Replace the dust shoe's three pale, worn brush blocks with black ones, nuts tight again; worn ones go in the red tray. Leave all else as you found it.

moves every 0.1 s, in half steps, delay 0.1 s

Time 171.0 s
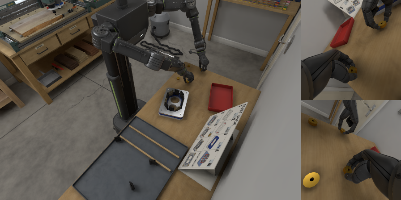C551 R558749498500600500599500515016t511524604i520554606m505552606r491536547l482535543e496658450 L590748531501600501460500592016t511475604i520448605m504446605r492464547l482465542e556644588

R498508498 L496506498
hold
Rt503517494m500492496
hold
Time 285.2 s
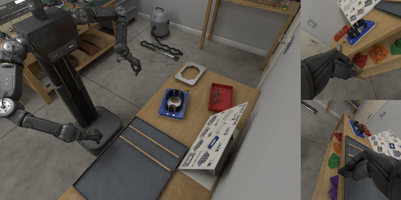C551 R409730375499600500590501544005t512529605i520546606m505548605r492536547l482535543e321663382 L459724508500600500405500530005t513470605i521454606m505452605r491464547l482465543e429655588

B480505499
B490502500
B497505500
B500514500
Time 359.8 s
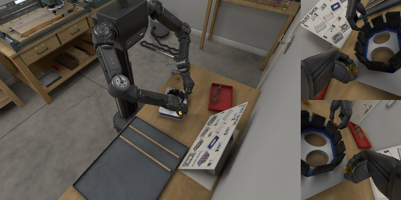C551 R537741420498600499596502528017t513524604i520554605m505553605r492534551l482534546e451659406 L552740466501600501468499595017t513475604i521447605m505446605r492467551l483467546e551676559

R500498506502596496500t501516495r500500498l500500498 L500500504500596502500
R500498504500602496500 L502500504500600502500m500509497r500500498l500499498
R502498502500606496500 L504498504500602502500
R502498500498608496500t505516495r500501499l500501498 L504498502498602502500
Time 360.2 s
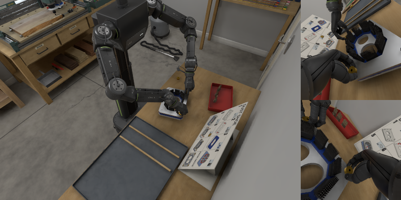C551 R537741420499600501597501477017t510524604i520553605m505554605r492533549l482534544e447667408 L552741466501600502520498598016t512476604i521448605m505446605r492467549l482467544e558665555

R502498500498608498500 L504498502498604502500i498508498r499499499l500499499
R502498502498600500500e533544541 L502498500496596502500
R502498502498578500500r499501499 L500498500496576504500
R502498502498554500500e530512521 L500498500498552504500
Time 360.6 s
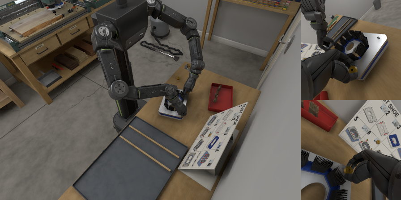C551 R537740420500600501573500432017t511524604i520553605m505553605r492535548l482535543e450675414 L552740466501600501565498576017t514475604i520447606m505446605r491466548l482466543e556666548

Lr500499499l500499500
L498498500500514500500
R498498502
Lt499487496i499507497m500507497r500499500
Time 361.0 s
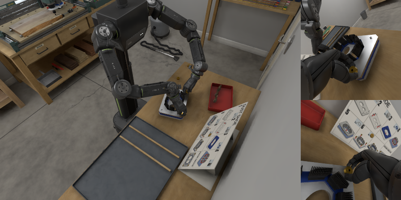C551 R537740420501600500564500423017t511524604i520553605m505553605r491535547l482535543e452675415 L552740466500600501574499567016t515476604i520447606m505447605r491465547l482465543e556667545

Lt499485495i499508497
Lt499484495
Rt503509498i500495499m500496499 Lt499491498i499504499m499504499
Rt500501500i500499500m500499500 Lt500499500i499500500m500501500
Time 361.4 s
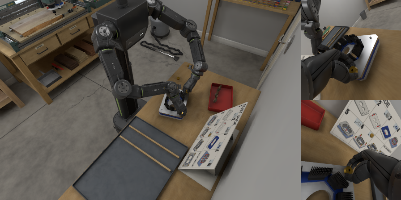C551 R537740420501600500564499423017t511524604i520553605m505554605r491535547l482535543e452675415 L552740466501600501574499567017t514476604i521448605m506447605r492464547l482465543e556666545

R498496502500498500500t500499500i500501500m500501500 L498496502500496500500t500501500i500499500m500499500
R498490502500494502500t500499500i499501500m500501500 L498490502500492500500t500501500i500498500m500498500
R498482502500484502500t500498500i500502500m500502500 L498482502500482500500t500501500i500498500m500498500
R498474500500470500500t500498500i500503500m500502500 L498476502500468500500t500502500i500497500m500497500
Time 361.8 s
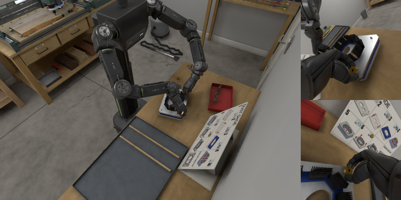C551 R537739420500600500566500425022t511521604i520555605m505556606r491535547l482535543e452674415 L552739466501600501572499570022t514479605i521445605m505444605r492464547l482465543e556666546

R498474502500448500500t501497500m500503500 L500474504500448500500t500503500i500497500m500497500e519474536
R496478500500422500500t501498500i500503500m500503500r500500501l500499501 L498478504500422498500t499502500i500496500m500497500r500500501l500500501
R496484502502400500500t501499500r500499505l500498505 L498482502500402498500r500503503l500502504e519468546
R496488502502388500500t501500500l500499504 L494488502498390500500t499500500i499498500r500502505l500501503e507492546
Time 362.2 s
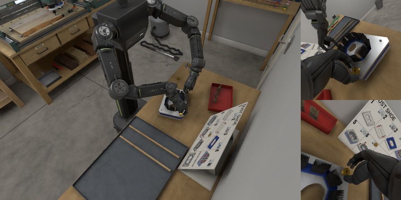C551 R537736421499600500588500452027t511519604i520559605m505559606r491535549l482534544e447669410 L553736466502600502543497590028t514481605i521441605m505441605r492465549l482465544e559661552

R496490502502384500500 L492490502496386502500t499500500r500501503l501502504
R496492500502384498500r500500502l500500501 L492490500494386502500r500500502l501501503
R498492496502390498500r500500502l500500501 L496492498494388500500r500500502
R500494492500398496500l500500501 L502494498494392498500
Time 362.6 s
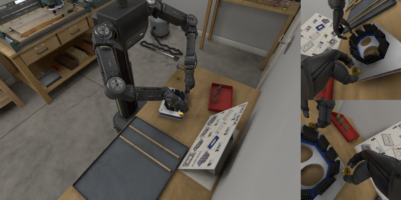C551 R536736422498600500599502512028t512519604i520559605m505559606r491534553l481533547e448659405 L551735466500600503486497599028t513481605i520440605m505441605r492467553l482467548e557666559

R504494492500400496500r500500502l501500501 L504498498496392496500r500500502l500500501
R504502496500388496500l501500501 L504506500498382496500r500500502l500500501
R502508502504374496500l500500501 L502512500498370496500l500500501e441576449
R500516506506394496500l500500501 L500520502498394496500e449560449
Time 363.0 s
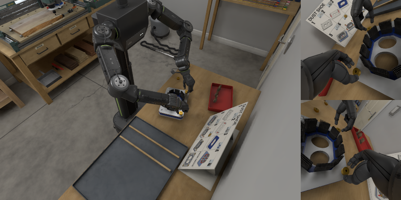C551 R537736420498600498577503564028t512519604i520559605m505559606r491534555l482533549e454661408 L552736466499600501433499574028t513481605i520440605m505441605r492467555l482467550e549678557

R500520508506432496500 L498524504498430496500
R500520508 L498524504
R498516506500488498500t500503500i500497500m500497500l501499501 L498520504t500497500i500502500m500503500
R496510504t500505500i500495500m500494500 L498512504502496500500t500494500i500505500m500505500
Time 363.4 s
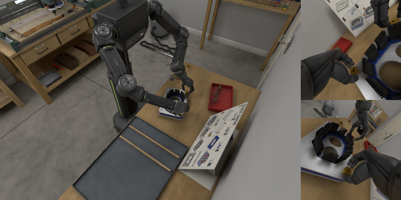C551 R537740421500600501555499583026t512520604i520559605m505559606r491534555l482533549e461665413 L552739466501600500414501551027t513480605i520441605m505441605r492467555l482467550e545683552

Rt500505500i500495500m500494500 Li500505500m500505500
Rt500502500i500494500m500494500 L498502502t500495500i500505500m500506500
R500500502500502500500t501499500i500494500m500499499 L498502502500502500500t500498499i500501499m500502499
R500500502500512500500t501503499i500499499m500497498 L498502502500512500500t500492498i499504499m500505498r500500499l500500499
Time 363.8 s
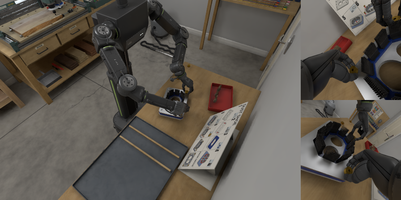C551 R537740421500600500555499584020t512521605i520553606m505554606r491534555l482532550e461665413 L552740466500600500414500551020t513477605i520444606m506445606r492467555l482467550e545683552

R498500500500528500500t501510498i499497499m500495498r500500499l500501499 L498502502500528500500t501486496i499507498m499507497r500500497l501500498
R498500500500552500500t501516496i499495498m500492498r500500497l500500498 L498500502500552500500t501484495i499508498m499508497
R498500498498576500500t501514497i499495499m500494498 L498500502500574500500t501484495i499509498m500509497r500500498l501500498
R498500500498590500500i499494498m500493497l501500498 L500500502500590500500i499508498r500500498l501500498e543448531
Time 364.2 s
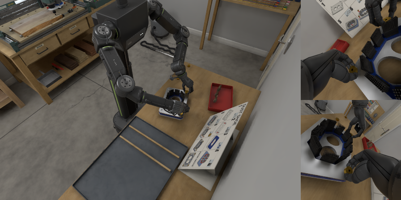C551 R537740420500600500572501570017t512523604i520553606m505554606r491534553l482533548e456665410 L552740466501600501427500568017t514475604i520445605m505445605r492467552l483467548e547681555

R498500500500598500500t502515496i499493498m500492497r500500498l501501498 L500500502500598502500t500485495r500500498
R498500502502598498500t502516495i498491497m499491496r500500498e474472476 L500500502500598502500r500500498l500500498
R498500504504596498500r500500498l500500498 L498500502500598502500
R498500504502596496500r500500498l500500498 L498500502500598502500m499510496r500500498l500500498
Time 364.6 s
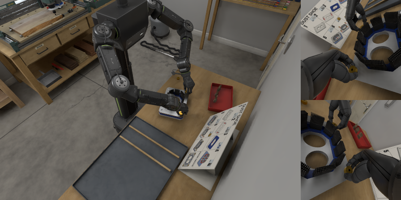C551 R537741420498600499597502525016t513524604i520553605m505554605r492534551l483533546e451660406 L552741466501600501470499595017t514474604i520446605m506445605r492467550l482467545e554671558

R500498504502598496500t501515495m500491497r500500498 L498500502500600502500
R500498502500602496500 L500498502500600502500
R500498500498604496500r500501498l500501498 L504498502500598500500
R500498498498604496500 L506498500498598500500
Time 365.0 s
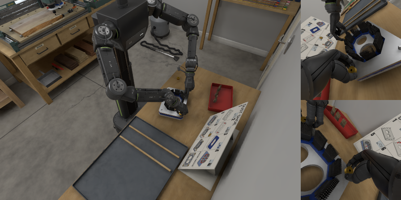C551 R537741421499600501597502475017t511524604i520553605m505554606r492534549l482534544e447668409 L552741466501600502523498597016t513475604i520447605m504445605r492467549l482467544e560659552

R500498500498606498500e525554544 L504498500498600502500
R500498500498596498500e535536537 L500498500496592504500
R500498500498576500500 L498496500496574504500
R500498500498550500500t503515495r500501499l500501500 L498496500496550504500t497486496r500499499l500499499
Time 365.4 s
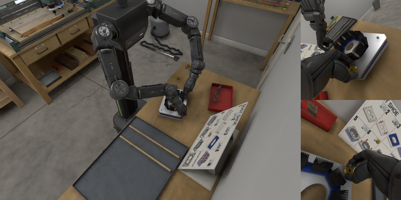C551 R537740421500600501572501431017t511524604i520553605m505554606r492535548l482534543e450675414 L552741466501600501566499576016t515474604i520446605m504446605r492467549l482467544e558663546

hold
L498498500500512500500
hold
R500498502498502500500 Lt497485495m501508497r499499499l500499499
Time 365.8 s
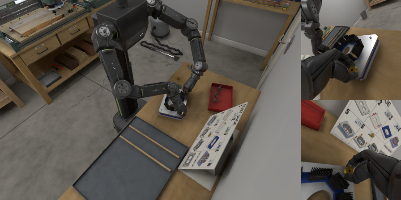C551 R538740420500600501564500423017t511524604i520552605m505554606r492536547l482535543e452676416 L552740466500600500574500567016t515475604i520446605m504446605r492466548l482466543e557664544

hold
hold
hold
Rt502508498i499496499m500496499 Lt498492498i499503499m500504499
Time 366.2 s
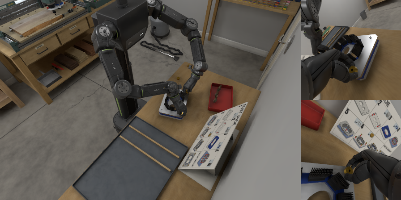C551 R538740420500600500563500423018t511523604i520553605m504554606r492536547l482535543e452676416 L552740466501600500574499567017t514475604i520446605m506445605r491465547l482465543e557664544

R498498502500498500500t500501500i500501500m500499500 L500498500500498500500t501500500i499500500m499500500
R498492502500494500500t500499500m500501500 L498492500500494500500t500501500i500499500m500499500
R498486502500486500500t500499500i500502500m500502500 L498484502500488500500t500501500i500499500m500499500
R498478500500474500500t500498500i500502500m500502500 L498478502500474500500t499502500i500498500m500498500
R498474500500460500500t500497500i500503500m500502499 L498474502500460500500t499502500i500497500m500497500
R498476502500440500500t500497500i500503500m500503500 L498478502500438500500t499503500i500496500m500497500e521464532
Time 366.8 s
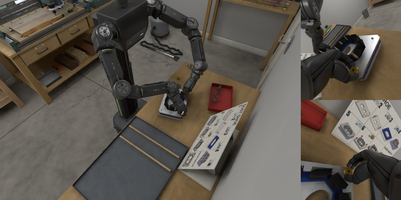C551 R538739420500600500570500428022t511521604i520555605m504556606r492536547l482535543e450674414 L552739466501600501568499573022t514478605i520443606m505443606r491465547l482465543e558662547

R496480500500422500500t501499500i500504500m500503500r500500503l500498502 L498482502500422498500i500498500r500500501l500501502
R496486502500410500500m501502500r500499503l500499502e475450460 L496486502498410500500t499502500r500501505l500502505e520450524
R496490500502406500500t501500500r500500504l500498505e485444462 L494488502498408500500r500501504l500501504e510472526
R494492500502404500500t501500500r500500503e497438466 L490490500496406502500
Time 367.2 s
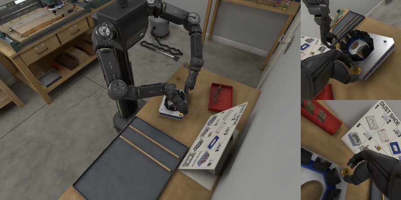C551 R538736421499600500592501461028t512519604i520559605m505559606r492535550l482534545e446667408 L553736466502600502534497594027t514480605i520441606m505440606r491466550l482467546e562655552

R494494500502404498500r500500503l500500502e511434472 L490492500496406502500r500499503l501500501
R496494500502404498500l501500501 L496494498496404500500l501500501
R498494496500404498500r500500502l501500501 L502494498496400498500r500499503l500500501
R500496494500404498500 L504498498496398496500r500500502l500500501
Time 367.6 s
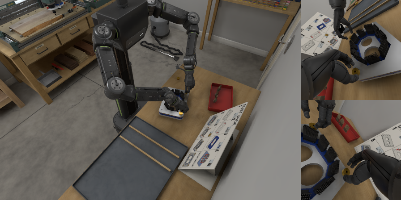C551 R536736421498600500599502512028t512519604i520560605m505560606r492535553l482533548e449658404 L551735466500600502486498599028t513481605i520441606m505440606r491465553l482467548e559663557

R502500494500396498500l500500502 L504502500496388496500l500500501
R502506500502378498500r500499501 L502508500498374496500l500500501e451578463
R502512506504380496500 L502516502498378496500r500501501l500500501e451570449
R500518510506412494500 L500522502498412498500
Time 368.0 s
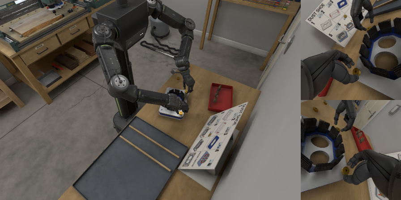C551 R537737420497600498577503563028t512519604i520560605m505560606r492534555l482533550e456662409 L552736466499600501433499574028t513481605i520441606m505440606r491466555l482467549e552674554

R500520508r500500501 L500524504l501500501
R500518506 L498522504
R498514504t500504500i500495500m500494499 L498516504t499494500i500506500m500506500
hold
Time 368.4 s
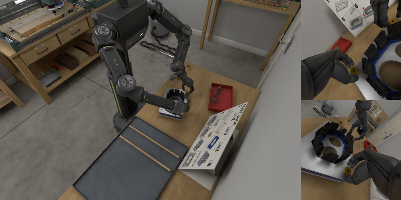C551 R537740421500600501556499583028t512519604i520560605m505559606r492534556l482533550e460665413 L552740466500600500415500552027t513481605i520441606m505441606r491466556l482467550e549678551

Rt500504500i500494500m500494500 L498504502t500494500i500506500m500506500
Rt500499500i500494500m500495500 Lt500499499i500502499m500502499
R498500502500506500500i500494500m500501500 L498500502500506500500t501493498i499504499m500504498r500500499
R498498502500518500500t500502499i500498499m500498499 L498500502500518500500t501486496i499507498m500507497r500500497l500500498
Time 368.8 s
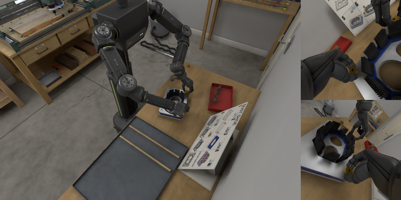C551 R537740421500600500556499583020t512521604i520553606m505554606r492534556l482533550e461665413 L552740466500600500414500552020t513477605i520445606m505445606r491466556l482467550e549679551

R498500500500538500500t501510498i499497498m500496498r500500499l500500499 L498500502500540500500t502483495i499509498m500508497
R498500498498564502500t502516496i499495498m499492497r500500497l500500498 L498500502502564500500i499509497
R498498500498584500500t502513497m499493497l501500498e457474467 L498500500500582500500r500500498l501500498
R500498500500592500500t501513497i499494498m500492497r500500498l501500498 L498500500500592500500t501484495m499508497r500500498
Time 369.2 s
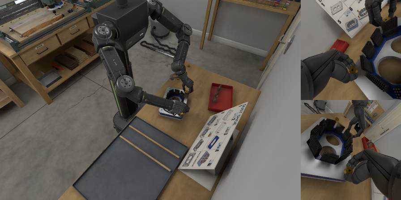C551 R537741420499600500572501569017t513524604i520552605m505554605r492534554l482533549e455664410 L552740466500600501428500569017t513475604i521446605m505446605r492467553l482467548e551675554

R498498500502594498500t501514496i498492497m500491497r500500498l501500498 L498500502500594500500r500500498l501500498e538440515
R498498502502590498500t500515496r500500498l500500498e484470480 L498500502500592500500
R498498504502588496500r500500498l500500498 L498500502500588502500r500500498l500500498
R498498504502584496500r500500498l500500498 L498500500500584502500
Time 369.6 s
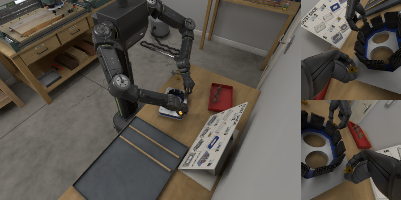C551 R537741420498600499596502527016t513524604i520552605m505554605r492534551l483533547e452659406 L552741466501600501469499595016t513475604i521446605m504446605r492467551l483467546e557666556

R498498502502582496500 L498500502500582502500
R498498500500580496500i499493498r499500498l500501498 L500498502500578502500i498508498r500499498l500499499e527412437
R500498498498578496500 L504498500500572500500e513448450
R500498498498576498500 L504498500498570498500
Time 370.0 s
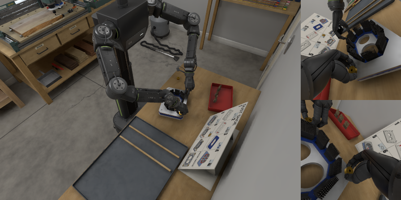C551 R537741421499600501599501485016t511524604i520551605m505554605r492534549l482534544e447666408 L552741466500600501513499599016t511475604i520447605m504446605r492466549l482466544e562653549

R500498498498578498500t503515495r500501499l500501499 L502498500498572500500
R500498500498586500500e523540534 L500498500498584502500
R500498500498588500500 L498498500498588504500t499485495i498510497r500499499l500499499
R500498500498576500500e537520529 L498498500498576504500
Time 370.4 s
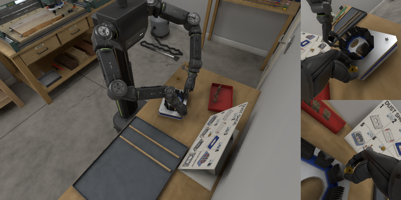C551 R537741421500600501584500445016t512524604i520552605m505554606r492535548l482535543e449673412 L552741466502600501550498587016t515474604i520445606m504447605r492466548l482466544e559659547

R500498500498556500500m499490496r500501499 L498498500498556502500
L498498500500532502500t497486495m501507497r499499499
hold
Rt502512497i499496499m500493497 L496498502
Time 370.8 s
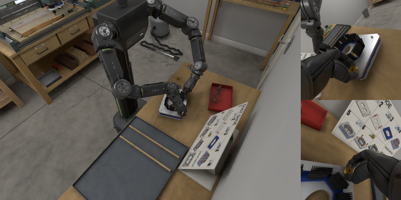C551 R538741420500600500564500424016t512523604i520551605m505553605r492536547l482535543e453674415 L552741466500600500573500568016t514475604i520445606m505447605r491465547l482465543e558662543

R498498502500502500500t502511497
hold
Ri499496499
Rt501507498i499497499m500496498 Lt499490497i499506498m500505498
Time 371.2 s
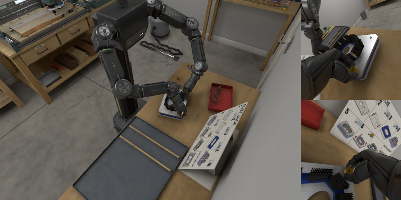C551 R538741420500600500563500423017t512523604i520551605m505553605r492536547l482535543e453674415 L552741466500600500574500567017t513475604i520446606m505446605r491464547l482465543e558662543

Rt500502500i500499500m500499500 Lt500498500i500501500m500501500
R500496502500498500500t500499500i500501500m500501500 L498496502500498500500t500501500i500499500m500499500
R498490502500492500500t500499500i500501500m500501500 L498490502500494500500t500501500i500498500m500499500
R498484502500484500500t500498500i500502500m500502500 L498484502500484500500t500502500i500498500m500498500
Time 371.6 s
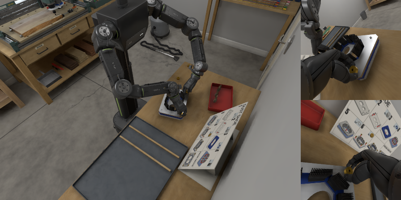C551 R538740420500600500564500423020t512521604i520553605m505555606r492536547l482535543e453674415 L552740466500600501573500568020t513477604i521444606m505445606r491464547l482465543e558662543

R498476500500472500500t500498500i500503500m500502500 L498476502500470500500t500502500i500498500m500498500
R498474500500458500500t500497500i500504500m500503500 L498474502500456498500t500503500i499497500m500497500
R498478500500444500500t501498500i500505500m500504500r500500502l500500501 L498478502500444498500t500502500
R496484500500434500500t501500500r500499503l500498505 L498486502500434498500r500502502l500500502e520450516
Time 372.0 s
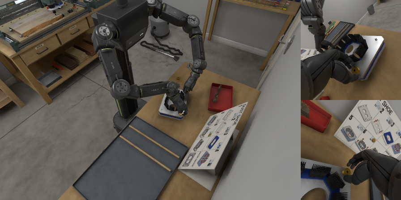C551 R538737420500600500578500437026t512519604i520557605m505558606r492536548l482535543e450671412 L552737466501600501559498581026t513479604i520441606m505441606r491464547l482465543e560658548

R496488500500428500500r500498504l500499503 L496488500498428500500t500501500r500501505l500502504e522432500
R496490500500424498500i500501500r500499505e485456470 L496490502498426500500t499501500l501503504e518436494
R494494502502422500500r500500503l500500501 L492492502498426502500r500500503l501501504e508474510
R494494500502422500500r500501503 L490492502498424502500m501499500l500500502
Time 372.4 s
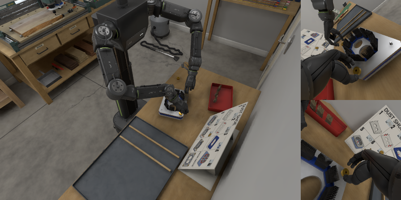C551 R537736421499600500596501471028t513519604i520559605m505560606r492534553l482534547e447665407 L553736466502600502524498597027t513480604i520440606m505441606r491466552l482467547e563649548

R496494502502422500500r500500502 L490494500496422502500r500500502l500500502
R496494500500420498500l500500501 L496494500496418500500
R498496500500416498500 L502496500496412498500r500500502
R500496496500412498500l501500501 L506496500498408496500r500500502l501500501
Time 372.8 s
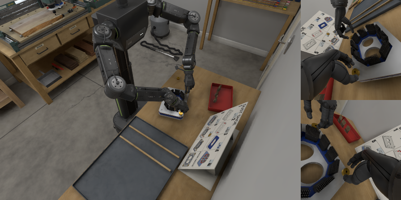C551 R536736421499600500599501514028t513519604i520559605m505560606r492534555l481533548e449657404 L551735466499600502483498599028t512480604i520440606m506440606r491466554l482467549e560659555

R502498494500408498500r500500501l501499502 L504500500498402496500e468568499
R502502496500392498500e535546531 L502504500498388496500
R502508502502376498500l500500501 L500512500498376496500
R500516506506396496500 L500518502498396498500
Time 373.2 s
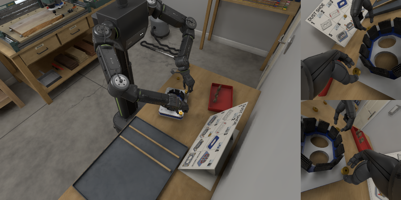C551 R537737419498600498578503563028t513519604i520559605m505560606r492534556l482533550e454660407 L552736466500600501434499575028t512481604i520440606m506440606r491466555l482467550e555670554

R498520510 L500524502
R498522508504468496500 L500524504500468498500
R498516506t500502500i500497500m501497499 L498520504t500498500i500504499m500503499
R498510504t500504500i500495500m501494499 Lt500495500i500507499m500506499
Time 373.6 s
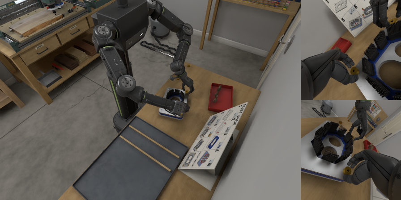C551 R537740420500600501557499582027t513520604i520559605m505560605r492534556l482533550e460665413 L552740466500600500415500553027t512480604i520441605m506441605r491466555l482467550e550676550

R498504502t500504500i500495500 L498506502i500506500
Rt500501500i500495500m500495500 Lt500496500i500502500m500505500
R498500502500502500500t500499500i500495500m499500500 L498502500500502500500t500499500m499500500
R498500502500514500500t500501500i500499500 L498500502500512500500t501493498i499504499m499502499r500500499l500500499
